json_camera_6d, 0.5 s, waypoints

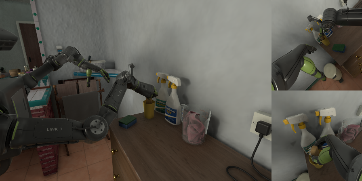R 81 26 861, 19 48 86, 97 5 -24, 32, tips 16 23 124, 24 71 125, 6 70 125, -10 43 56, -22 42 51. L -222 -44 842, 20 93 32, -96 25 -12, 96, tips 15 12 123, 21 -106 124, 4 -106 125, -13 -107 122, -28 -104 102. Camera 427, -2 -96 -29
{"right": {"position": [0.081, 0.026, 0.861], "rotation": [0.156, -0.874, 0.460, 0.970, 0.048, -0.239], "gripper": 0.032, "thumb": [0.016, 0.023, 0.124], "index": [0.024, 0.071, 0.125], "middle": [0.006, 0.070, 0.125], "ring": [-0.010, 0.043, 0.056], "little": [-0.022, 0.042, 0.051]}, "left": {"position": [-0.222, -0.044, 0.842], "rotation": [0.189, 0.283, -0.940, -0.962, 0.247, -0.119], "gripper": 0.096, "thumb": [0.015, 0.012, 0.123], "index": [0.021, -0.106, 0.124], "middle": [0.004, -0.106, 0.125], "ring": [-0.013, -0.107, 0.122], "little": [-0.028, -0.104, 0.102]}}

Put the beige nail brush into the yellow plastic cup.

{"right": {"position": [0.084, 0.054, 0.869], "rotation": [0.153, -0.869, 0.471, 0.971, 0.043, -0.235], "gripper": 0.018, "thumb": [0.017, 0.035, 0.122], "index": [0.023, 0.065, 0.124], "middle": [0.006, 0.066, 0.124], "ring": [-0.010, 0.043, 0.056], "little": [-0.021, 0.041, 0.052]}, "left": {"position": [-0.222, -0.044, 0.842], "rotation": [0.189, 0.284, -0.940, -0.962, 0.247, -0.119], "gripper": 0.096, "thumb": [0.015, 0.012, 0.123], "index": [0.021, -0.106, 0.124], "middle": [0.004, -0.106, 0.125], "ring": [-0.013, -0.107, 0.122], "little": [-0.028, -0.104, 0.102]}}
